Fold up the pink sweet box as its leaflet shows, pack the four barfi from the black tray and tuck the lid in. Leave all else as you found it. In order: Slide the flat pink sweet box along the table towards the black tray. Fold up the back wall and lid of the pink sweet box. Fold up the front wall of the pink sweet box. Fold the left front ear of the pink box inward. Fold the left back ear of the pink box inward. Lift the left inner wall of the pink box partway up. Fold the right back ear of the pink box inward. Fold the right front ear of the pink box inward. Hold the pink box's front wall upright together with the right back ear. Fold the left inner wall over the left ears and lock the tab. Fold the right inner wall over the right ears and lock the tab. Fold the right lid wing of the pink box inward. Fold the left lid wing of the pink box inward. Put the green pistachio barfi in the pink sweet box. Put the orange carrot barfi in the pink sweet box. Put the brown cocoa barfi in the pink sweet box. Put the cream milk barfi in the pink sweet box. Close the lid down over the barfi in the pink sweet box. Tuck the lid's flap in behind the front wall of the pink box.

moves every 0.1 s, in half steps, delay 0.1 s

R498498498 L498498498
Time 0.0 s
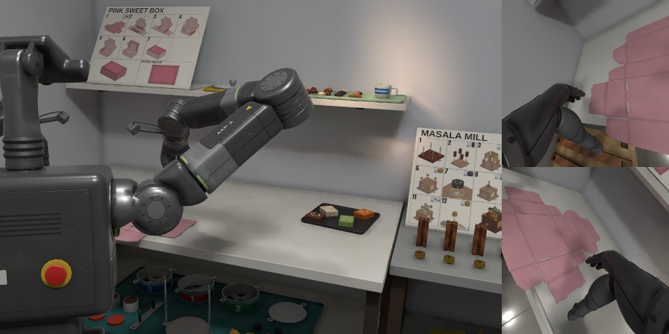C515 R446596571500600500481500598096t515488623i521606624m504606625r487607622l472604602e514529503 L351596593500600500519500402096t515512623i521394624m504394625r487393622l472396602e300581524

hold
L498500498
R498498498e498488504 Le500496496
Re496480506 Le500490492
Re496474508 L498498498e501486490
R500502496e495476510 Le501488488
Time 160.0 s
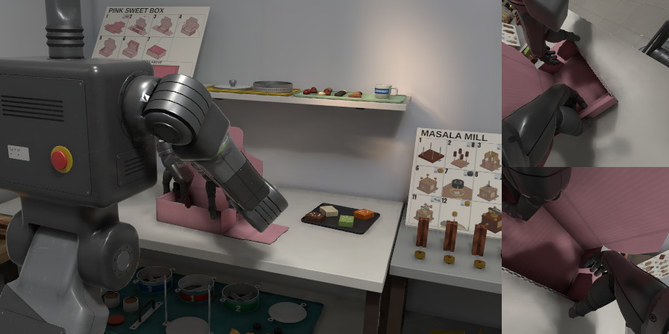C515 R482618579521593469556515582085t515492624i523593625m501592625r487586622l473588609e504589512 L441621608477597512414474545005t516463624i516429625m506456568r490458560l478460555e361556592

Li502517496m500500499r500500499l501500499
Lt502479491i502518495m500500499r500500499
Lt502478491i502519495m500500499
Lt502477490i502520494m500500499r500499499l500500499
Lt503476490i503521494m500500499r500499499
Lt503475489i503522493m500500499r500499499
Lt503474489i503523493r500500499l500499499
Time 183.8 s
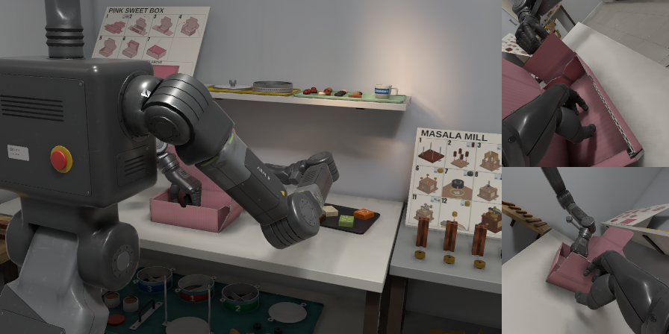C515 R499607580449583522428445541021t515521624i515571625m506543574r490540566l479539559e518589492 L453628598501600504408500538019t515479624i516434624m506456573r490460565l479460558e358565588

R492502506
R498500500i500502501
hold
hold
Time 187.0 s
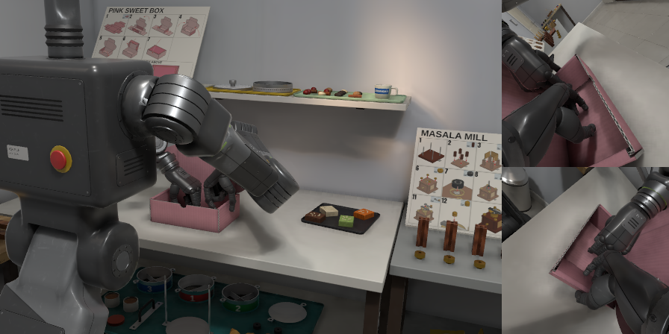C515 R481620590526596490411528535021t515522624i515572625m506543574r490540566l479539559e510579517 L453628598501600504408500538019t515479624i516433624m506456573r490460565l479460558e358565588

R510502497t500506499m500500497r500500497l500500498
R510502497t501507499i501492498
R510500497500502502500i501491498m500500498r500501498l500501498
R508500496t500503500i500493499
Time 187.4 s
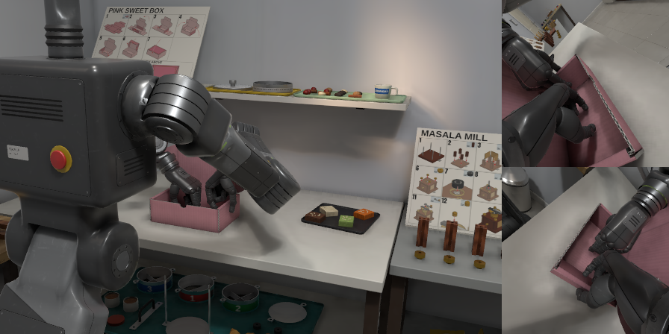C515 R482620589525596490410527535013t516528623i516569625m506543571r490540563l479539557e511580516 L453628598501600504408500538019t515478624i516433624m506456573r490460565l479460558e358565588

R508500496502500502500i500494499
Rt500501500i501494499
Rt500502500i501494499
hold
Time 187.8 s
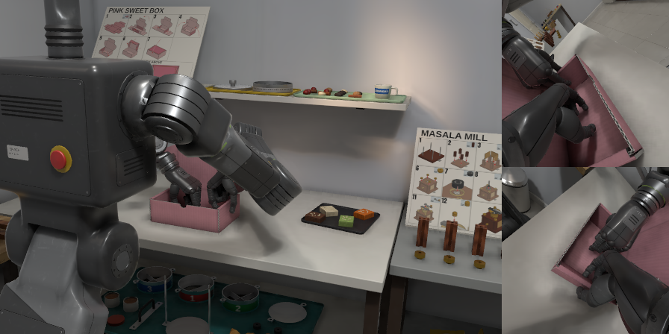C515 R482620589524597491410526536011t516530623i516567625m506543570r490541563l478540556e512580515 L453628598502600504408500538019t515478624i516433625m506456573r490460565l479460558e358565588

Rt500502500i500493499
hold
hold
R504500498t500502499
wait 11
Rt499501500
hold
hold
R504498498502500504500
R506498498504500508500
R506496498503500510500
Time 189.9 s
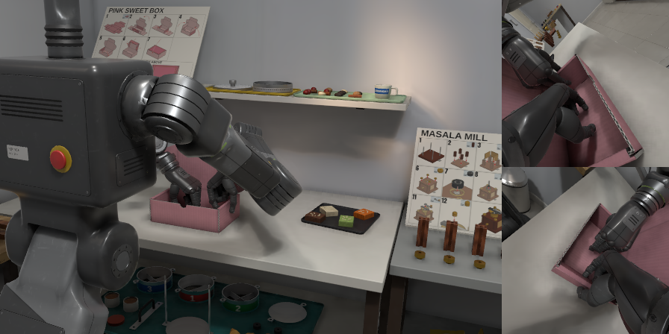C515 R483620589523597491410525536009t515531623i515567625m506543570r490541563l478540556e512580515 L453628598502600504408500538019t515478624i516433625m506456573r490460565l479460558e358565588

R506496498503500510500t500503499i501491498
R506496498503500510500i501492498
R504496498503500510500t501503500
R504496498i501492498
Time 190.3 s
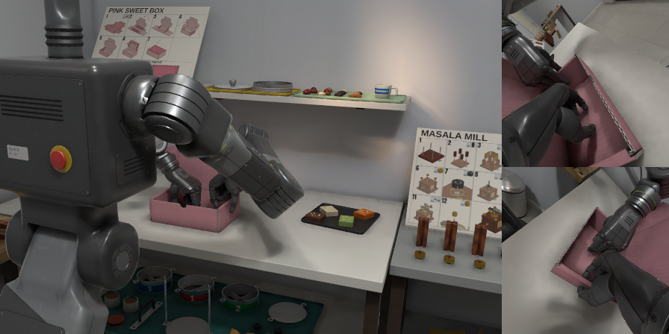C515 R483620589516599494408517536008t515532623i515567625m506543570r490541563l478540556e513581513 L453628598501600504408500538019t515478624i516433624m506456573r490460565l479460558e358565588

Rt500504499i501491498
Rt500505499i501489498m500500499r500500499
Rt501506498i502488497
Rt501508498i502487497l500500499
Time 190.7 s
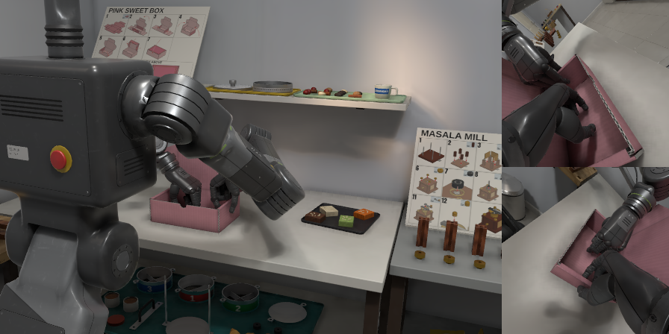C515 R483620589513599494408514536006t515533623i515565625m506543570r490541562l478540556e513582512 L453628598501600504408500538019t515478624i516433625m506456573r490460565l479460558e358565588

R502498500502500502500t501509497i502486496m500501499r500500499
R502498498502500504500t501510497i502485496
R502498498502500506500t501512496i502484495r500501499l501500499
R504498498502500506500t501513496i502483495m500500499
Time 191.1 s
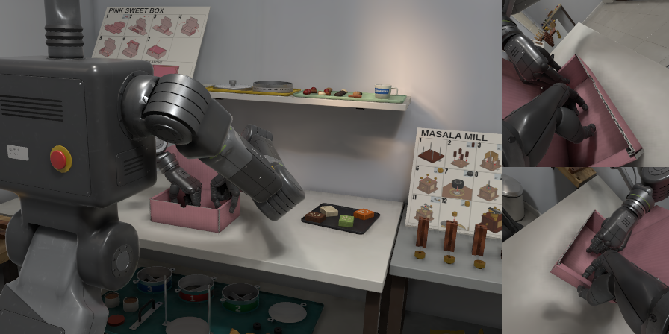C515 R483620589511599495408512536006t515533623i515564625m506544568r490541561l478540555e513582511 L453628598501600504408500538019t515479624i516433624m506456573r490460565l479460558e358565588

R504498498504500506500t502514495i503482494r500501499
R502496498504500506500t502515495i503481494m500500499l500500499
Rt502516495i504480493r500500499
R502498500t502517494i504479492m500500499
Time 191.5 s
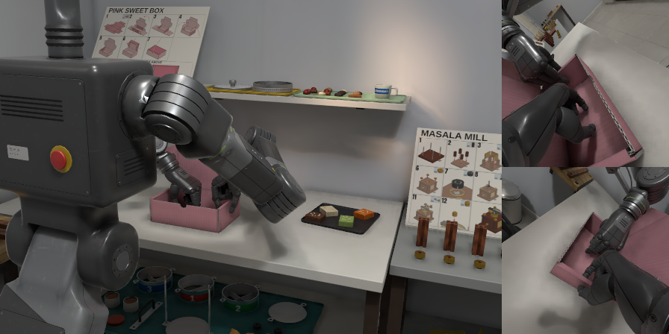C515 R483620589507600497407508537005t515534623i515564625m507544567r490542560l479540554e514583510 L453628598501600504408500538019t515479624i516433624m506456573r490460565l479460558e358565588

Rt502518494i504477492r499500499
Rt502519493i503476491m500500499r499500499l500501499
Rt502520492i503475490
Rt501516494i502481493l500500499
Rt501506498i502494498l500499500
Rt500499500i501501500l500499501
Rt500499500i501501500r500500501
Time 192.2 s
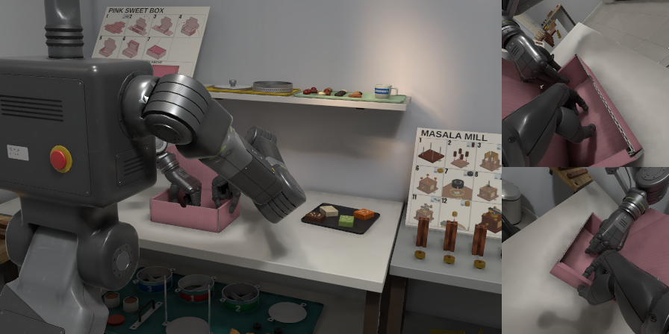C515 R483620589507600497407507537005t515534623i516564625m507544566r490542559l478541553e514583510 L453628598501600504408500538019t515479624i516433624m506456573r490460565l479460558e358565588

Rt500498500i500501500
Rt500498500i500501500
Rt500494500i500504500m500500502r500500501l501500501
Rt500493501m500500505r500499503l501500502
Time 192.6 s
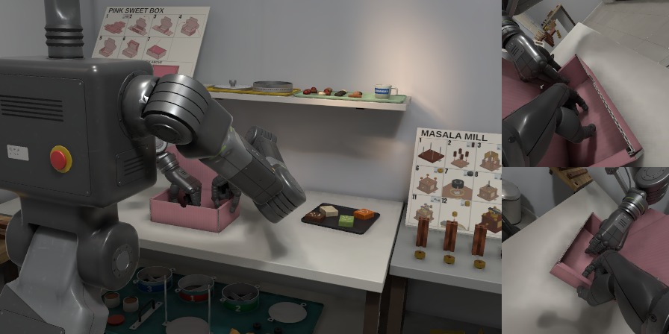C515 R483619589507600497407507537009t515532623i516568626m507544566r490541560l478540554e514583510 L453628598501600504408500538019t515479624i516433624m506456573r490460565l479460558e358565588

Ri499503500m500500506r501498503
Ri499501499m500500505r500498503l500500502
Rt500498500i499500499r500500502l500500502
Ri499499499m500500502r500500502
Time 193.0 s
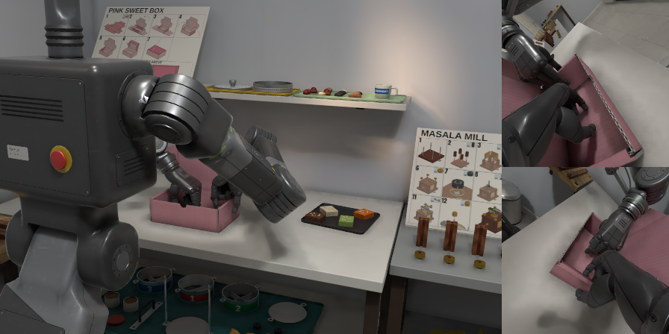C515 R483619589507600497407507537018t515525624i515572626m507544572r490540563l478540556e514583510 L453628598501600504408500538019t515479624i516433624m506456573r490460565l479460558e358565588

R500500500i499498500l500500502
Rr500500502
R498500500i500497500
R498502502l501499501
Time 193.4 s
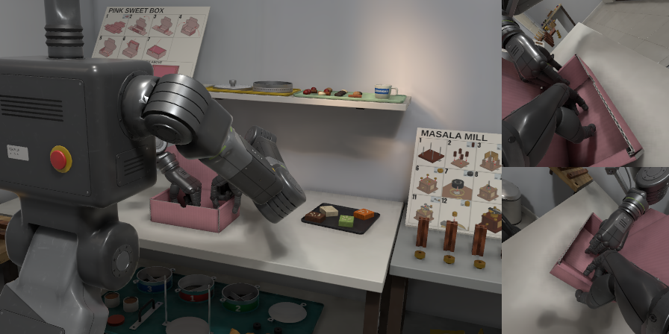C515 R483619589507600497407507537019t515524624i514572625m507543574r490540566l478540559e514583510 L453628598501600504408500538019t515479624i516433624m506456573r490460565l479460558e358565588

R498502502498500496500i500497500
R496502502493502484500
R492504504489500473500
R490504503488500469500
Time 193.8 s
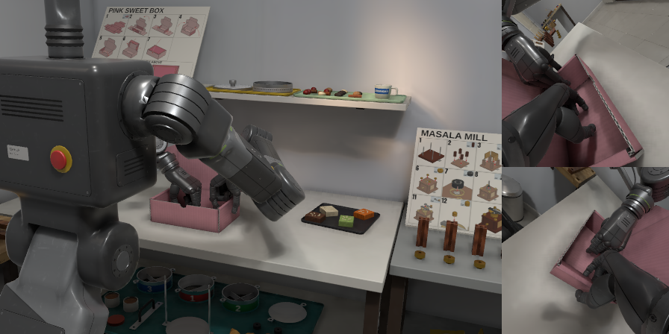C515 R482620589514599494408515537018t515524624i515570625m507543574r490540566l479539560e513582512 L453628598501600504408500538019t515479624i516433624m506456573r490460565l479460558e358565588

R494504504488500469500
R498502502493500478500i501499500
R498500500497500490500
hold
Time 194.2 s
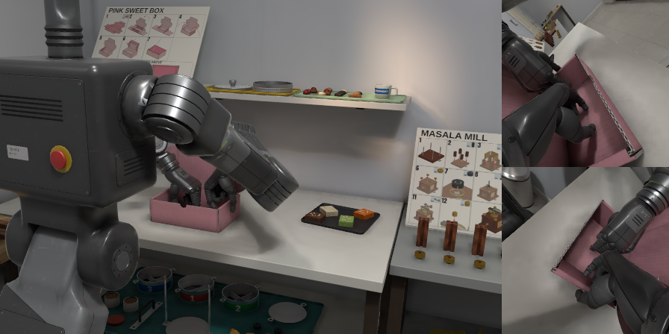C515 R482621590531594488412534535018t515524624i515570625m507544574r490540566l479539560e510579518 L453628598502600504408500538019t515478624i516433625m506456573r490460565l479460558e358565588

hold
R502500500
Ri500499500
hold
R502500498t500504500i499500500
R504500498500500502500
R506500496502500504500t500504500
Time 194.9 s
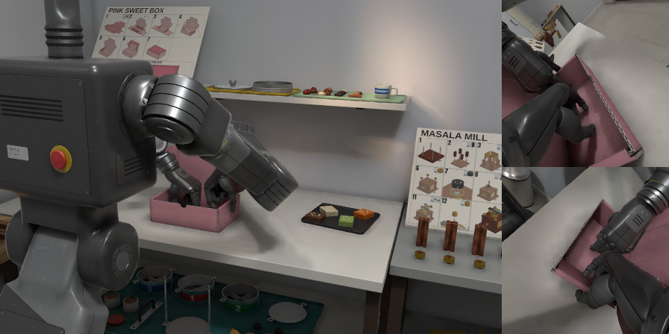C515 R482620590531594488412534535017t515525624i515570625m507544574r490540566l479539560e510579518 L453628598501600504408500538019t515478624i516433624m506456573r490460565l479460558e358565588

R506500496502500504500t500504499i501494499
R506500498502500504500t500505499i501492499m500500499r500501498l500500499
R506500498t500505499i501491499m500500498l500500498
R506500498502500502500m500500498r500501498
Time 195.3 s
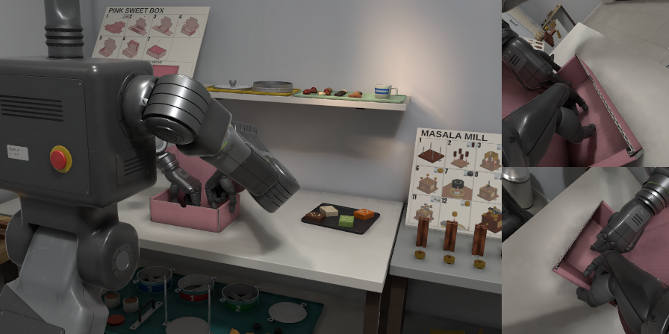C515 R482621589529595488412531535013t515529624i515569625m507544574r490540566l479539559e511579517 L453628598501600504408500538019t515478624i516433624m506456573r490460565l479460558e358565588

R504498498502500502500t500504499i501493498m500500498r500500498
Rt500504499i501492498l500501499
hold
Rt500505499i501491498
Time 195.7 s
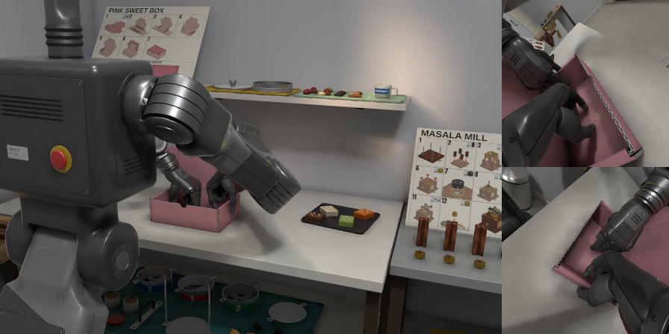C515 R483621589527596489411529535009t515532623i515567625m507544571r490541563l478540557e511579516 L453628598502600504408500538019t515478624i516433625m506456573r490460565l479460558e358565588

Ri501490498m500500499r500500499l500500499
Rt501507498i502489497
Rt501508498i502488497m500500498
Rt501509498i502486497r500501499l501500499
Rt501510497i502486496
Rt501511497i502484496m500500499r500501499
Rt501513496i502483495r500500499l500500499
Rt501514496i502482495m500500499
Rt502515495i503481494r500500499
Rt502516495i503480494m500500499l500501499
Rt502517494i503479493r499501499
